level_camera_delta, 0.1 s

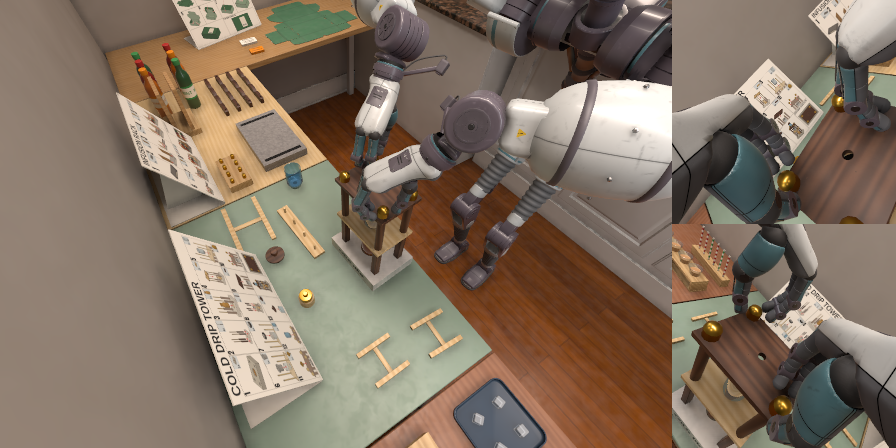R 70 529 571, -1 100 1, -56 0 -83, 32, tips 22 32 153, 34 84 155, 9 85 154. L 80 529 411, 0 100 0, 100 0 9, 32, tips 21 -32 153, 34 -84 154, 9 -84 154. Base. Camera 861, -3 82 58, 100 4 0

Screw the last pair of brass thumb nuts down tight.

R500500500499466498499t500500500i500500500m500500500 L500501500500464500499t500500500i500500500m500500500 B500500500
